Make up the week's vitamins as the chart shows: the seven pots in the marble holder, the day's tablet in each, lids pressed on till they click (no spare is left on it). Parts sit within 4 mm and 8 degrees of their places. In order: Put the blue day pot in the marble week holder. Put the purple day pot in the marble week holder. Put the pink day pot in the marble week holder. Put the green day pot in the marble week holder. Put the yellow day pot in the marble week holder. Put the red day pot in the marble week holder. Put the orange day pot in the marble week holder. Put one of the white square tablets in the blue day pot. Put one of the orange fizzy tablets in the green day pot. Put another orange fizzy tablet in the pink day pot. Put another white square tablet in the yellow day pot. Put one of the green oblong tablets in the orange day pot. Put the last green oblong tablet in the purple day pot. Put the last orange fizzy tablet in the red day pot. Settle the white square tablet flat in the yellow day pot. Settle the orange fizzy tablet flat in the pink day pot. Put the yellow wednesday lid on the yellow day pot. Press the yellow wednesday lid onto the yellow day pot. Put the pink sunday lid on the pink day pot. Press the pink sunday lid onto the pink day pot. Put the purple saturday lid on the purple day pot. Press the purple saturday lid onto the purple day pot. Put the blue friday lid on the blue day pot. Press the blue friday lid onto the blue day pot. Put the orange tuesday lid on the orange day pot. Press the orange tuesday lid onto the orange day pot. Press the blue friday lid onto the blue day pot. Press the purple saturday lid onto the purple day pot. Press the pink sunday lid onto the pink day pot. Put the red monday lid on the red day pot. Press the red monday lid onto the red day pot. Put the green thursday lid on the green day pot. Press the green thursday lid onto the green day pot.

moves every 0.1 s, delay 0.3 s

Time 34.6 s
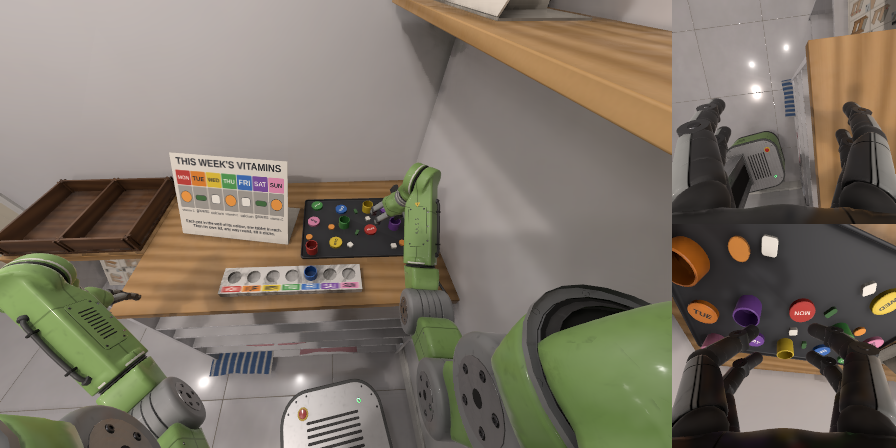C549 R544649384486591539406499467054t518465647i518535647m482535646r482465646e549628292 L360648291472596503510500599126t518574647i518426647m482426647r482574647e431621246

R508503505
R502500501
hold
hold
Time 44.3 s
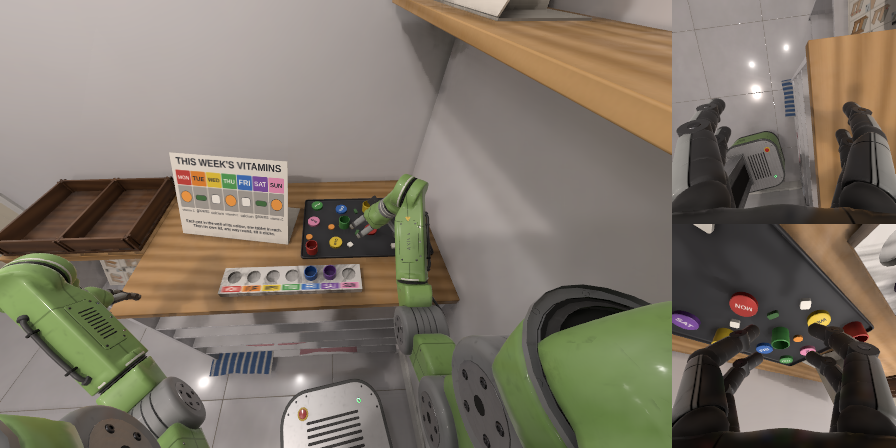C549 R526649375469588537422499437054t518465647i518535647m482535646r482466646e546633284 L360648291472596503510500599126t518574647i518426647m482426647r482574647e431621246

R539499539502525500500
R540499539503525500500
R540499539503526499500
R540500539502526499500
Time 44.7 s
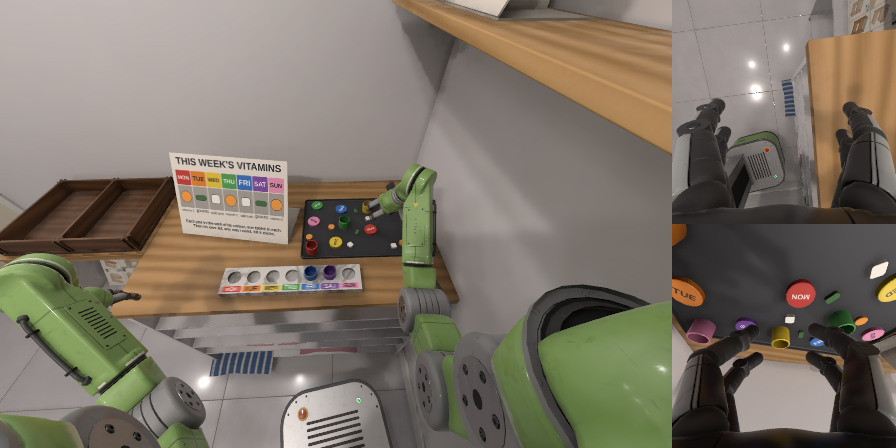C549 R543649391484587546405499467054t518465647i518535647m482535646r482466646e549630293 L360648291472596503510500599126t518574647i518426647m482426647r482574647e431621245

R538501538502525499500
R538504537503525499500
R533507533503522499500
R526508526502518499500
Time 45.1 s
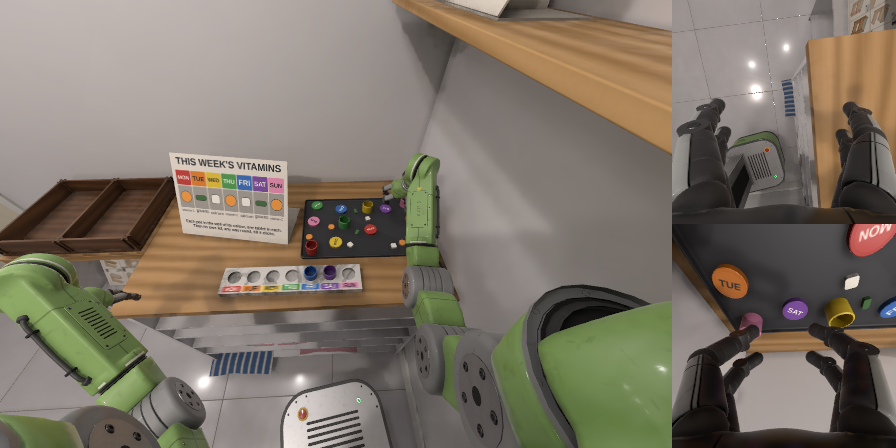C549 R560649408502586550400500504054t518465647i518535647m482535646r482466646e551624304 L360648291472596503510500599126t518574647i518426647m482426647r482574647e431621245

R517506516502512500500
R508503507501506500500
R502501501
R499499499501500499500
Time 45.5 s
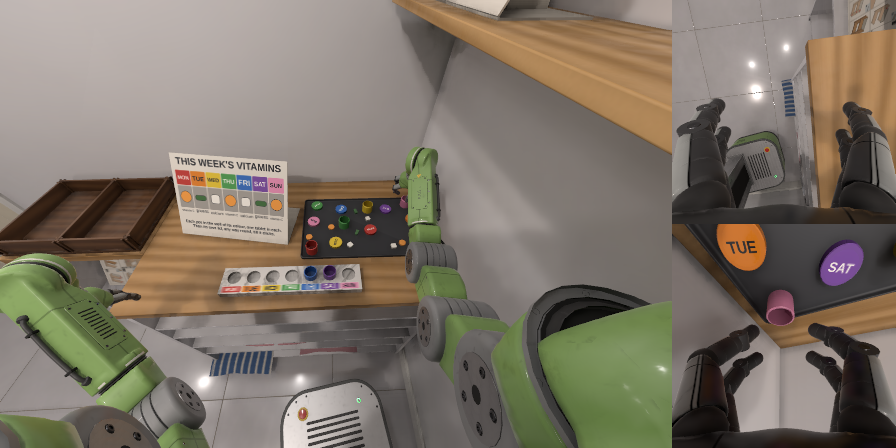C549 R573652421517585549405500532054t518465647i518535647m482535646r482466646e554616314 L360648291472596503510500599126t518574647i518426647m482426647r482574647e431621245

hold
hold
hold
R501510502
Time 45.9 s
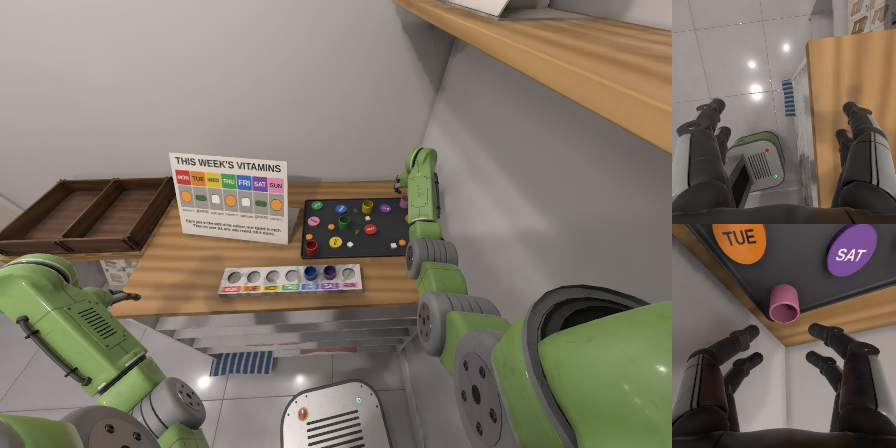C549 R575653422519585549406500535054t518465647i518535647m482535646r482466646e554615316 L360648291472596503510500599126t518574647i518426647m482426647r482574647e431621245

R501520504
R502525505
R502523505
R502516503
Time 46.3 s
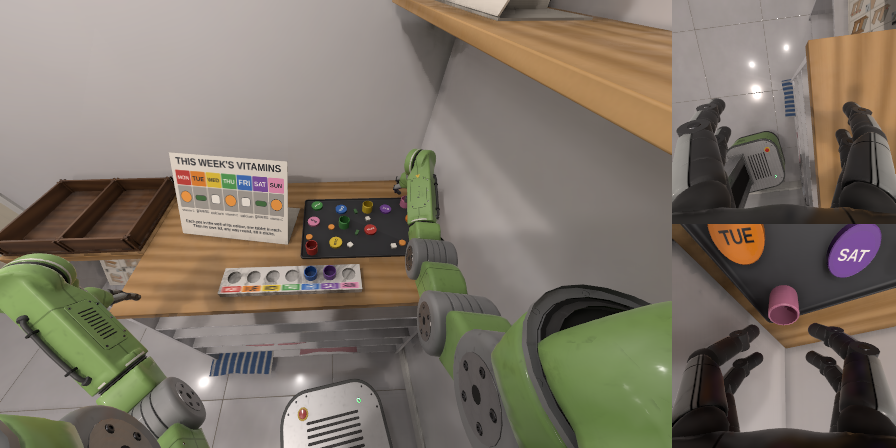C549 R575655423519585549406501535054t518465647i518535647m482535646r482466646e554615316 L360648291472596503510500599126t518574647i518426647m482426647r482574647e431621245

R501507500
R500501499
hold
R500499499
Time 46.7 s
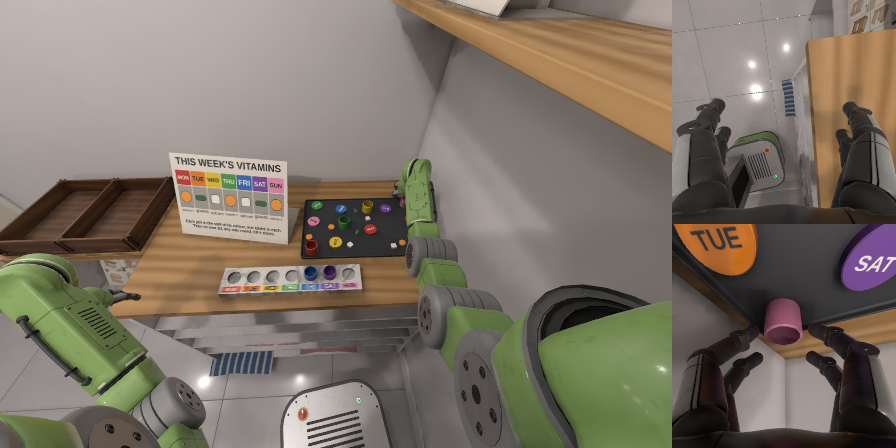C549 R576664425519585549406501535054t518465647i518535647m482535646r482466646e554615317 L360648291472596503510500599126t518574647i518426647m482426647r482574647e431621245

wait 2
Rt500506500i500494500m500495501r500505501
Rt500511500i500489500m500489501r500510501
Rt500504499i500494499m500495499r500505499
Rt500501500i500498500m500498500r500501500
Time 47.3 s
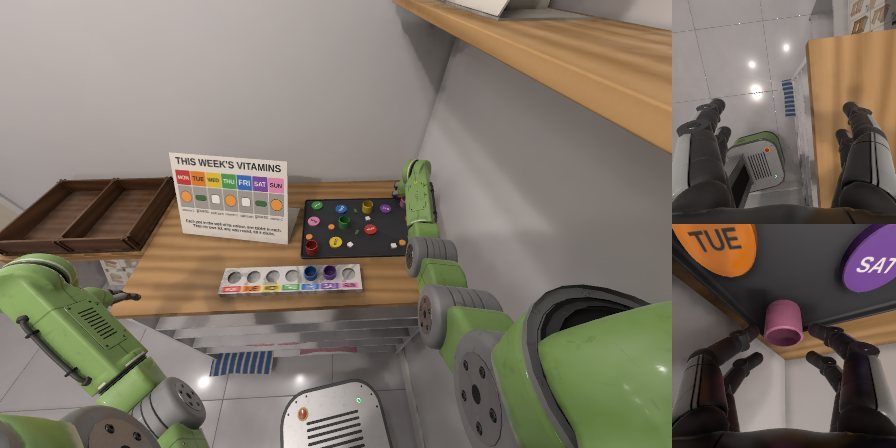C549 R576664425519585550406500535054t518465647i518535647m482535646r482466646e554615317 L360648291472596503510500599126t518574647i518426647m482426647r482574647e431621245

Rt500501500i500499500m500497500r500504500
Rt500505499i500494499m500494499r500506499
Rt500509498i500488497m500488497r500512497
Rt500511497i500483495m500485495r500514496
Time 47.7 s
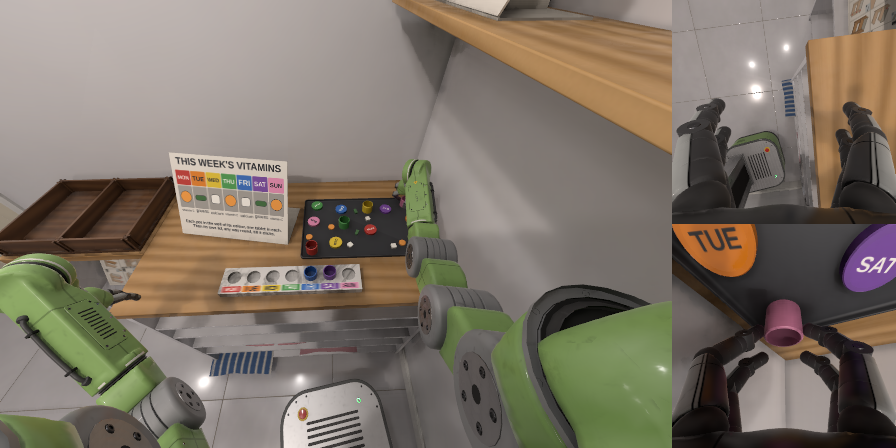C549 R576664425519585550406500535041t518471646i518528647m482528646r482472646e554615317 L360648291472596503510500599126t518574647i518426647m482426647r482574647e431621245

R500497499
R500493499t500512497i500483495m500492498r500508498
R500487499i500484496m500497500r500503499
R500483498t500510498i500486497m500501501r500499501
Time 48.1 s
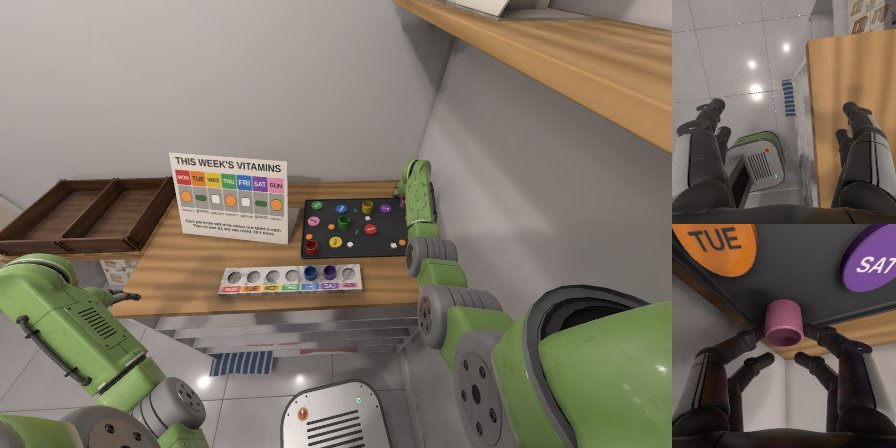C549 R576664425519585550406500535038t518474646i518527646m482520645r482480645e554615317 L360648291472596503510500599126t518574647i518426647m482426647r482574647e431621245

R500478498t500508498i500489498m500505502r500495502
R500473498500498500500t500506498i500491498m500507502r500493502
R496471494500493500500t500505499i500493498m500507502r500493502
R490473487500485500500t500504499i500494499m500506502r500494502
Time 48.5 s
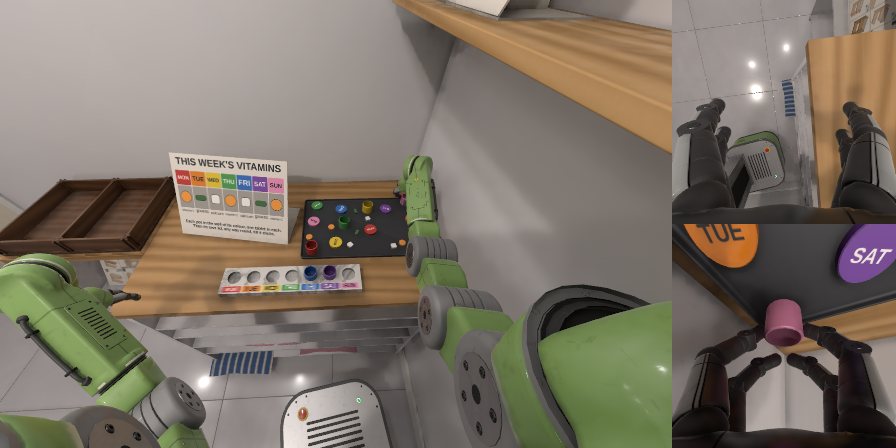C549 R576660425519585550406500535037t518474647i518527647m482510643r482489642e554614317 L360648291472596503510500599126t518574647i518426647m482426647r482574647e431621245

R483481477500479500500i500493499m500503501r500497501
R475490467499477500500t500507499i500490498m500499500r500501500
R470498460499476501500t500507498i500489497m500497499r500503499
R468500458500476501500
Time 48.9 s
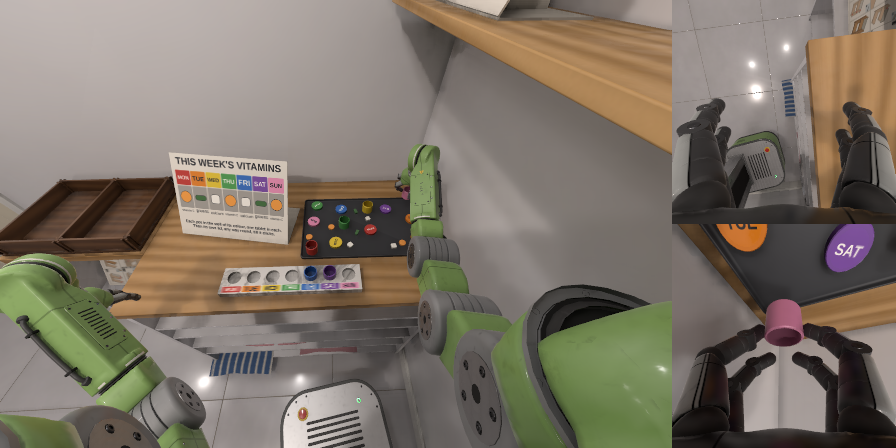C549 R573649423514585552403501525038t518474647i518527647m482518645r482481645e555614316 L360648291472596503510500599126t518574647i518426647m482426647r482574647e431621245

R468501457500475500500i500491498m500499500r500501500
R468500457499475500500t500505498i500492498m500501500r500499500
R468500457499475500500t500505499m500502501
R468500458499475501500r500498500
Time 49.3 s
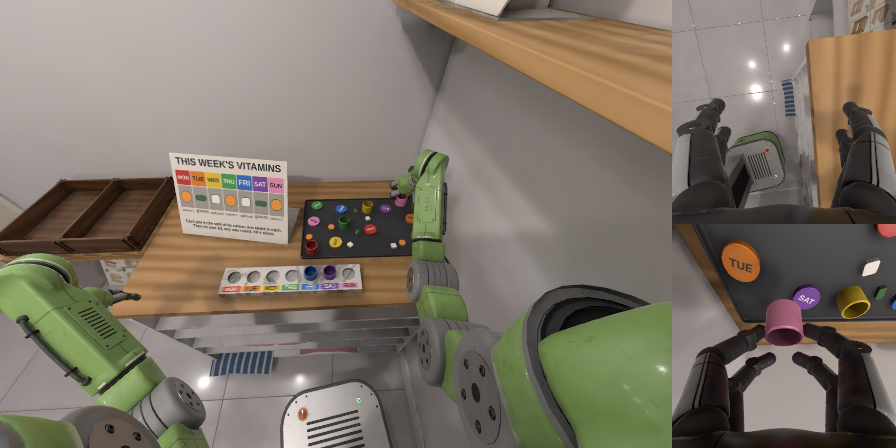C549 R561646408496584553400500491037t518474647i518527647m482517645r482482645e554624304 L360648291472596503510500599126t518574647i518426647m482426647r482574647e431621245

R468501457499475501500t500507498i500490497m500498499r500501499
R468501457499475500500t500508498i500489497r500503499
R467501457499475500500
R467500457499475501500t500508498m500498500
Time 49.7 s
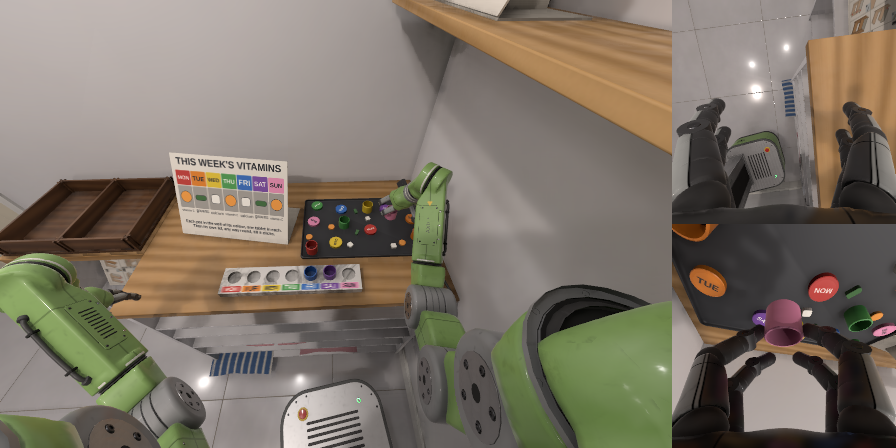C549 R547646391478584549410501457038t518473647i518527647m482518645r482482645e552630293 L360648291472596503510500599126t518574647i518426647m482426647r482574647e431621245

R468500457499475501500
R469501457499475500500
R468501456499475500500i500490498m500501500r500499500
R469501456499475501500t500507498i500491498m500502500
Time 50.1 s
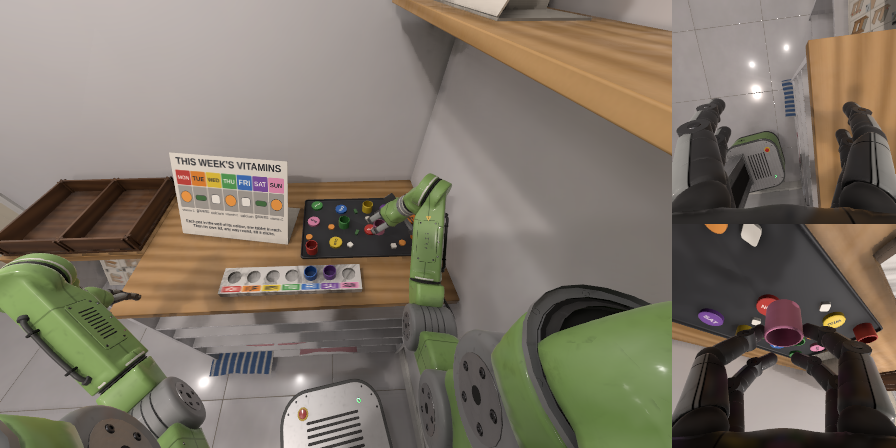C549 R533646373463585538430501429037t518474647i518527647m482516644r482484644e550633283 L360648291472596503510500599126t518574647i518426647m482426647r482574647e431621246

R470500458499475501500t500506499r500498501
R471501460499476500500i500492498m500502501r500498501
R475504465499479500500t500507498i500491498m500501500r500499500
R481510473499484500500t500507498
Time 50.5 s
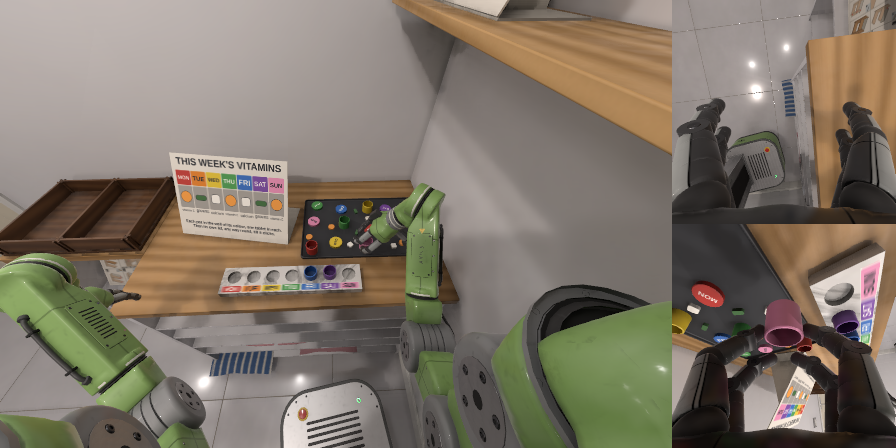C549 R520647354452585523459501409037t518474647i518527647m482516644r482484644e547634275 L360648291472596503510500599126t518574647i518426647m482426647r482574647e431621246

R489512483499490501500
R496508492r500499500
R499504497m500499500r500500501
R500502498t500507498i500489497r500501500
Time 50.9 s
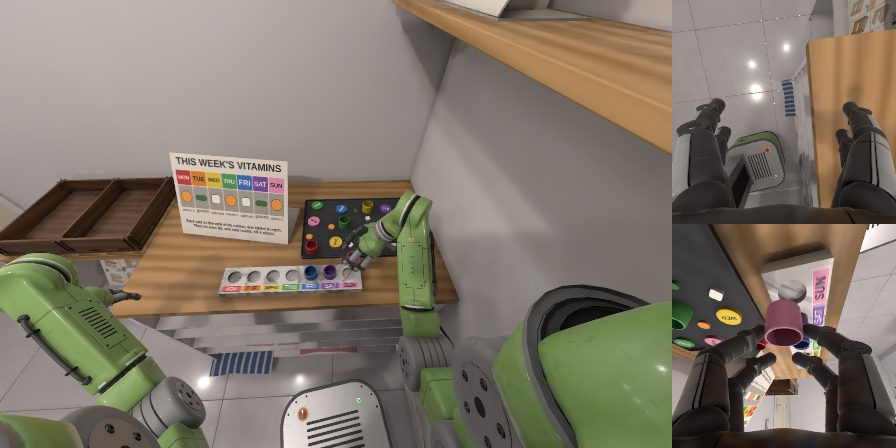C549 R510648341448585509485501401037t518474647i518527647m482517645r482482645e545633268 L360648291472596503510500599126t518574647i518426647m482426647r482574647e431621246

Rr500502500
hold
R500500499i500490498r500500499
Ri500491498m500501500r500499500
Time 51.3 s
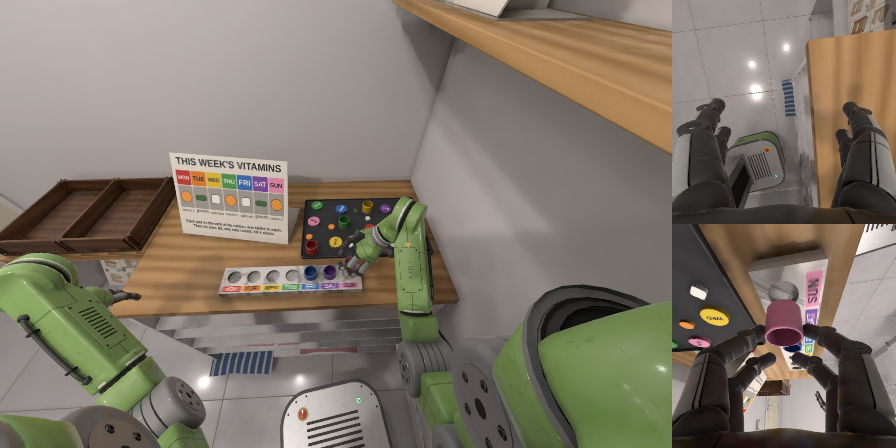C549 R508651338447585505490500400037t518474647i518527647m482517644r482482645e545634267 L360648291472596503510500599126t518574647i518426647m482426647r482574647e431621246

Rt500506498
Rt500506499r500498501
Rr500499501
R501505499t500508498i500488497m500498499r500502499
R501514500i500489497m500498500r500502499
R501520500t500507498i500490498m500499500r500501500
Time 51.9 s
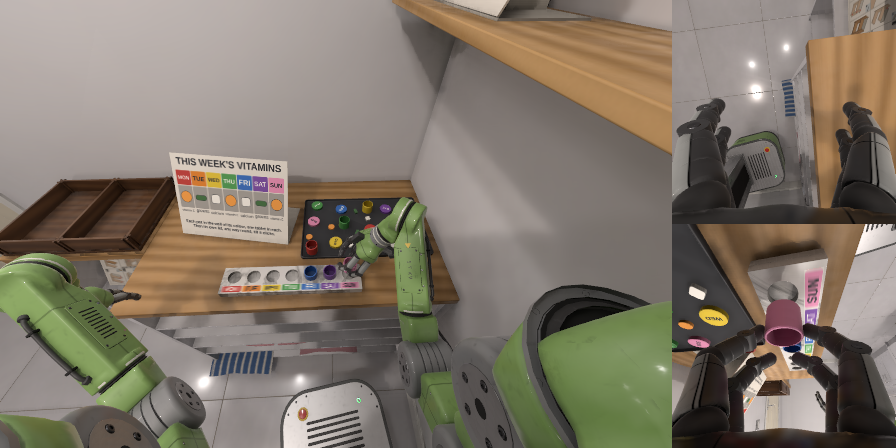C549 R508651338447585505490500400037t518474647i518527647m482517644r482483645e545634267 L360648291472596503510500599126t518574647i518426647m482426647r482574647e431621246

R501521499m500501501r500499501
R501518499t500506499i500491498r500498501
R501514499t500505499i500492498m500502501
R501510499m500503501r500498501
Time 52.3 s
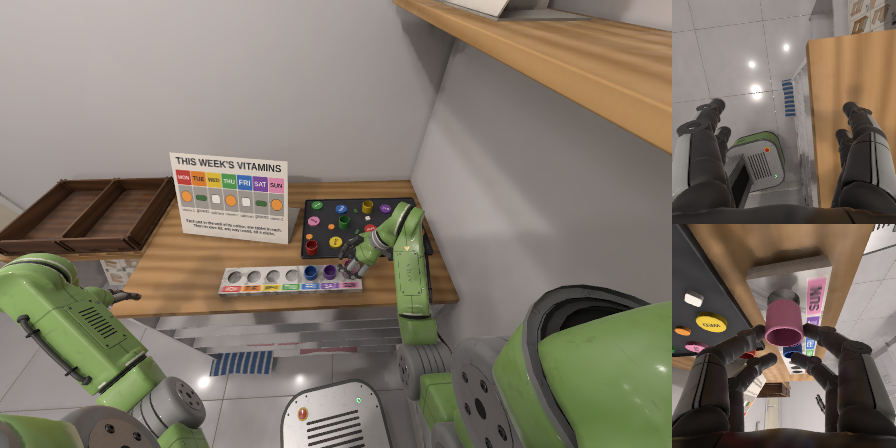C549 R508655338447585505490500400037t518474647i518527647m482516644r482484644e545636266 L360648291472596503510500599126t518574647i518426647m482426647r482574647e431621246

Rt500504499i500494499m500503501r500497501
R501500499i500495499m500503501r500497501
R501500499m500503500r500497500
hold
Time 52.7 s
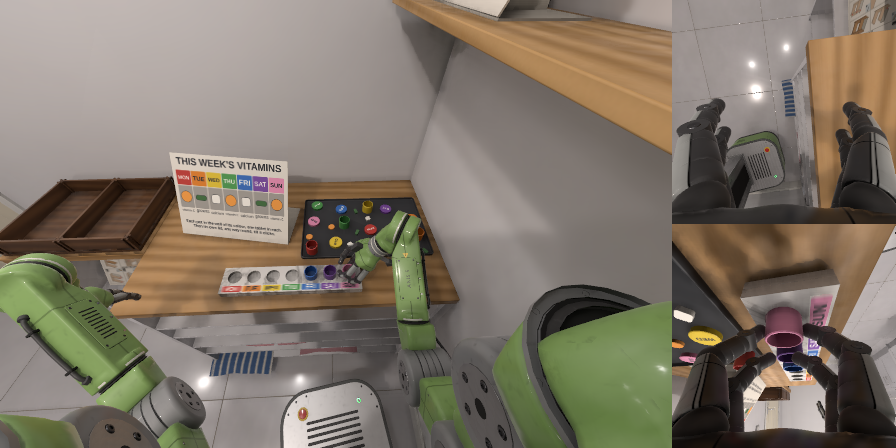C549 R508663338447585505490500400037t518474647i518527647m482517645r482482645e545639264 L360648291472596503510500599126t518574647i518426647m482426647r482574647e431621246

Ri500494499m500500499r500500499
Rt500506498i500491498m500497499r500503499
Rt500503499i500495499m500498500r500502500
Rt500499500i500500501m500501501r500499501
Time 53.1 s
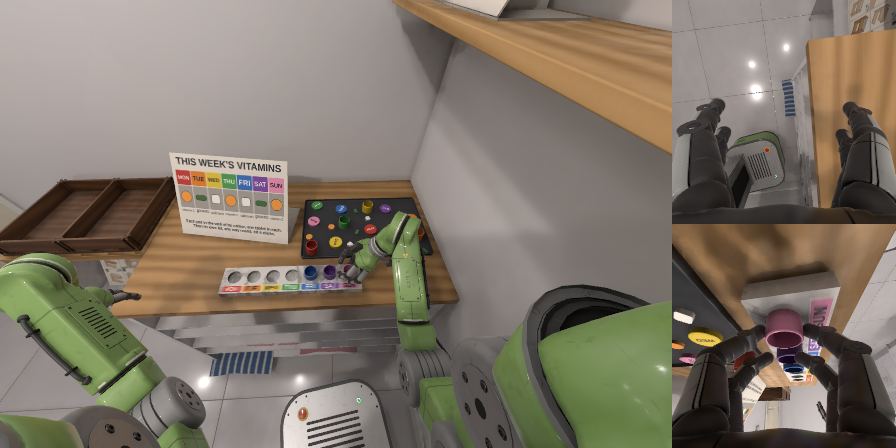C549 R508663338447585505490500400038t518474647i518527647m482520646r482479646e545639264 L360648291472596503510500599126t518574647i518426647m482426647r482574647e431621246

Ri500501500m500503501r500497501
Rt500498500i500502500m500504500r500496500
Rt500498500i500502499m500504500r500496500
Rt500497500i500503500m500504500r500496500
Rt500493500i500508500m500511501r500490501
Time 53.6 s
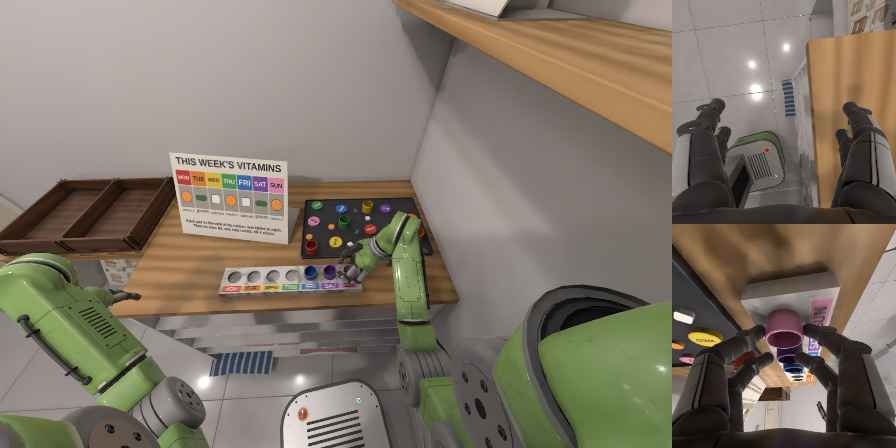C549 R508663338447585505490500400040t518473647i518528648m482520646r482479646e545639264 L360648291472596503510500599126t518574647i518426647m482426647r482574647e431621246

Ri500505500r500490501
Rm500509501
Rr500496500
Rm500502500
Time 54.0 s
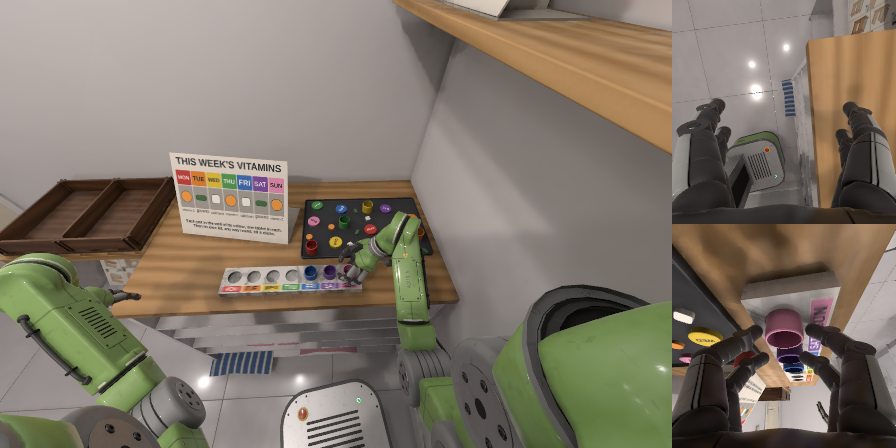C549 R508663338447585505490500400050t518467647i518534647m482528646r482471646e545639264 L360648291472596503510500599126t518574647i518426647m482426647r482574647e431621246

hold
R501493499
R501482499
R500472504500501498500
R499466513500503496500
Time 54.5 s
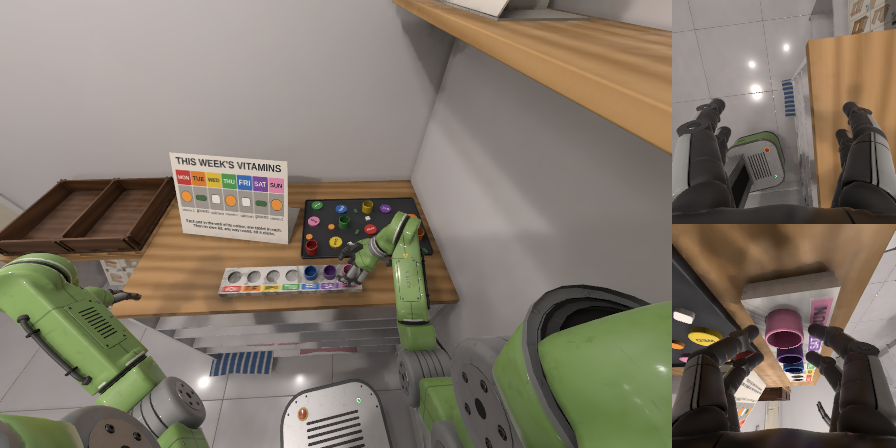C549 R508663338447585505490500400054t518465647i518535647m482535647r482466647e545639264 L360648291472596503510500599126t518574647i518426647m482426647r482574647e431621246

R498471527499504495500
R498484542499506493500
R498496552499507492500
R497499555499507492500
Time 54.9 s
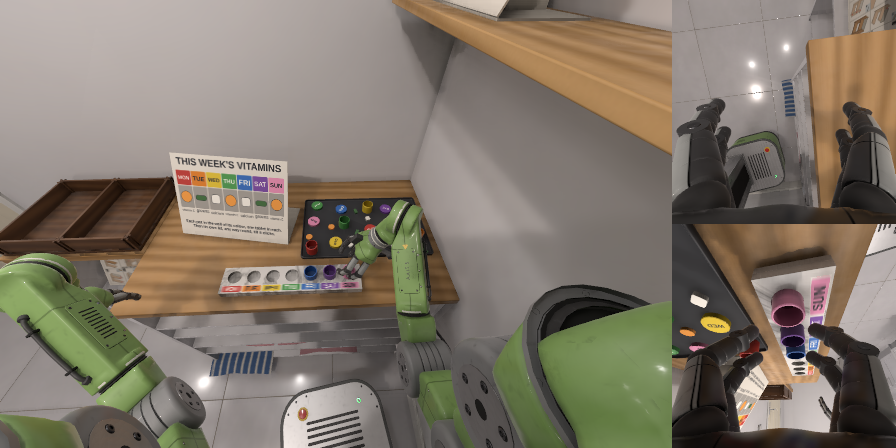C549 R508653341449586506488500401054t518465647i518535647m482535647r482465647e545635269 L360648291472596503510500599126t518574647i518426647m482426647r482574647e431621246

R498500555499507492500
R498500554499508492500
R498501553499508492500
R498504552499507492500
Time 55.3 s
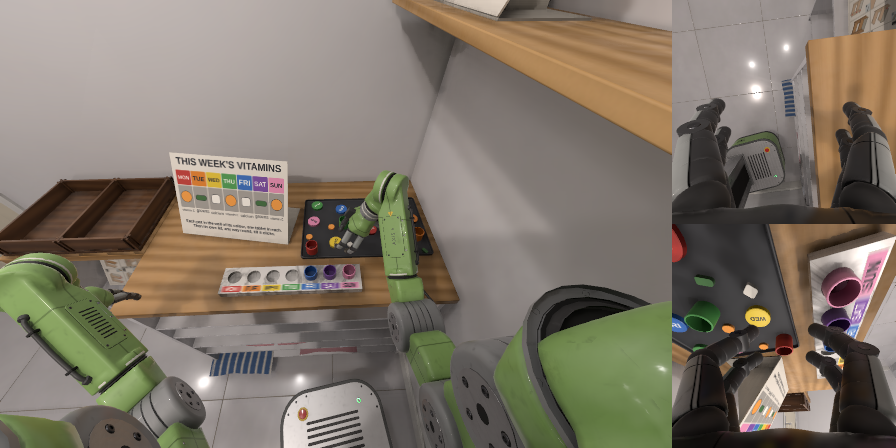C549 R507649361460591508480499402054t518465647i518535647m482535647r482465647e541627288 L360648291472596503510500599126t518574647i518426647m482426647r482574647e431621246

R499507545500506493500
R499509536500506494500
R500507524
R500503511
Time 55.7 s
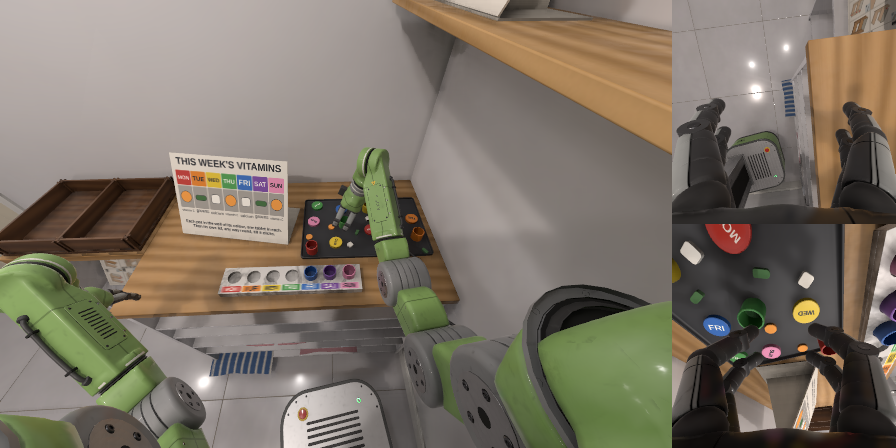C549 R506650383471596507470498404054t518465647i518535647m482535647r482465647e536616307 L360648291472596503510500599126t518574647i518426647m482426647r482574647e431621245

R501501502502501500500
R501500499
hold
hold
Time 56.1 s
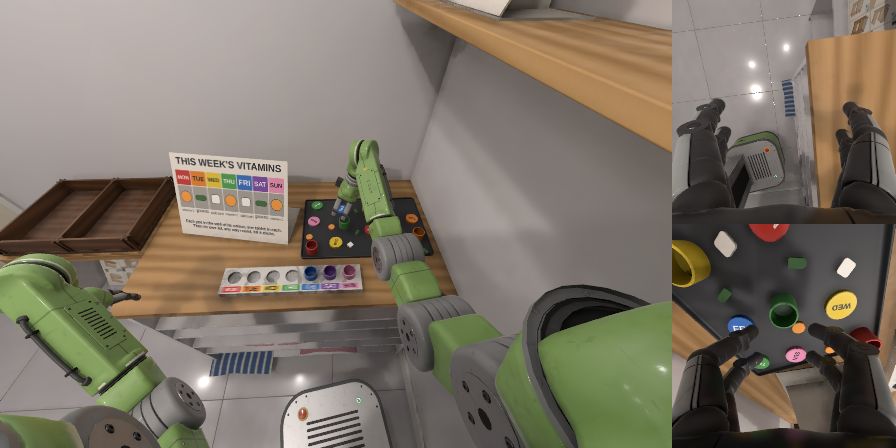C549 R506653394477597507466499406054t518465647i518535647m482535647r482465647e534610315 L360648291472596503510500599126t518574647i518426647m482426647r482574647e432621245

hold
R500504499500503500500
R500508499500507500500
R500513499500509500500
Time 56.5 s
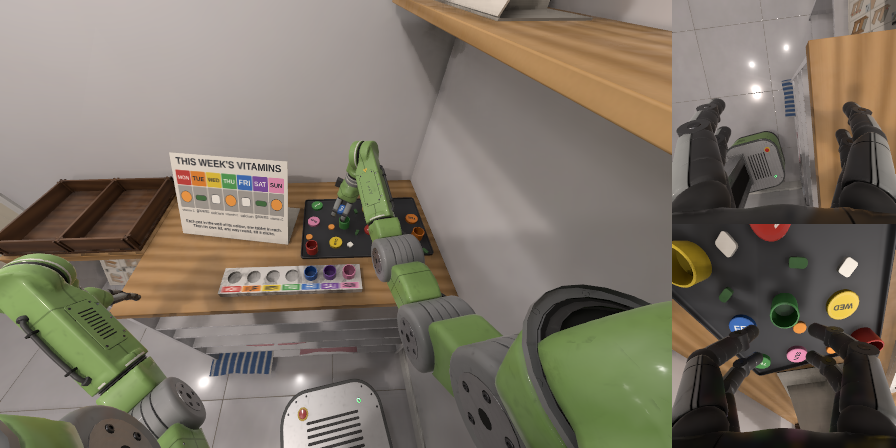C549 R506653395477597509465500406054t518465647i518535647m482535647r482465647e534611315 L360648291472596503510500599126t518574647i518426647m482426647r482574647e431621245

R500516499500509500500
R499520500500506500500
R499520501
R500514500
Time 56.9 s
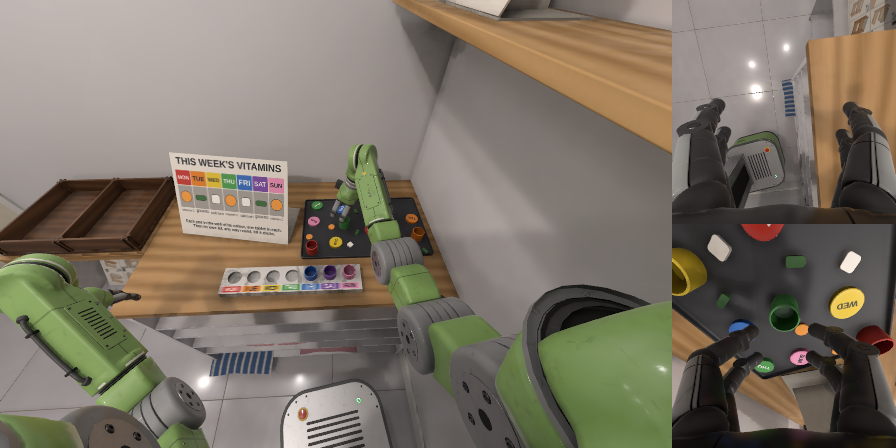C549 R505657395478597510458500409054t518465647i518535647m482535647r482465647e534613314 L360648291472596503510500599126t518574647i518426647m482426647r482574647e432621245

R500506499
R500501499
R501500499
hold
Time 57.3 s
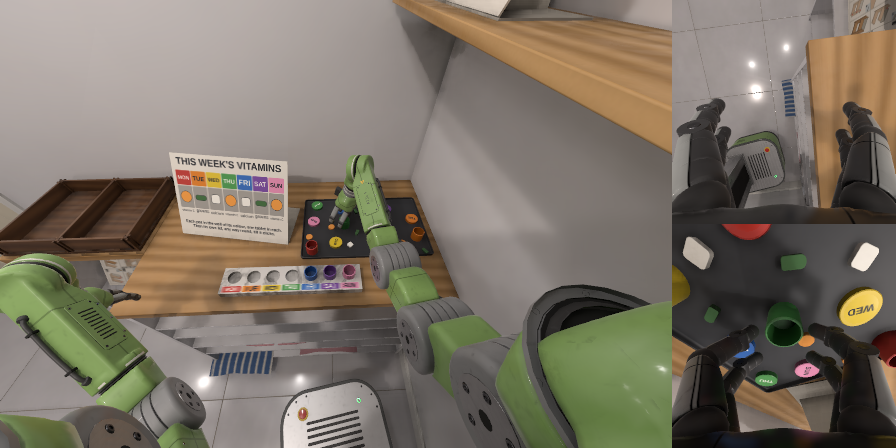C549 R505665395479597511453500412054t518465647i518535647m482535647r482465647e533616313 L360648291472596503510500599126t518574647i518426647m482426647r482574647e432621245

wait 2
Rt500506500i500494500m500494500r500506500
Rt500511500i500489500m500489500r500511500
Rt500504499i500494499m500495499r500505499
Rt500501500m500499500r500501500
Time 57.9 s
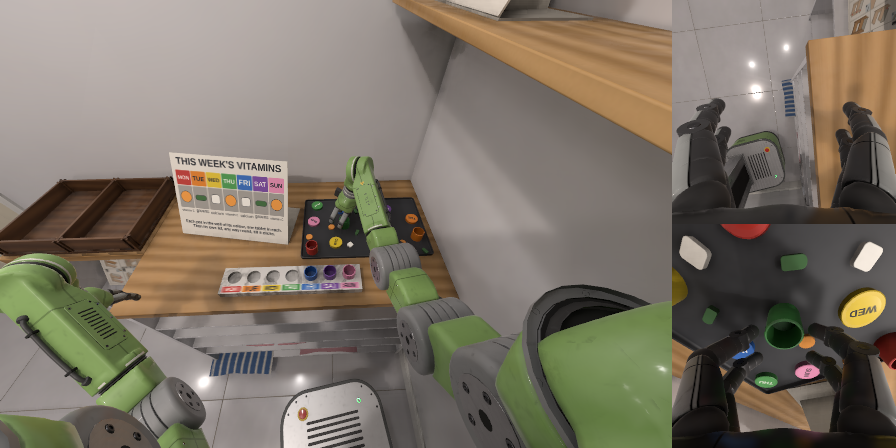C549 R505665395479597511453500412054t518465647i518535647m482535647r482465647e533616313 L360648291472596503510500599126t518574647i518426647m482426647r482574647e432621245

Rt500501500i500499500m500497500r500503500
Rt500506499i500493499m500493499r500506499
Rt500509498i500487497m500487497r500512497
Rt500511497i500483496m500486496r500514496
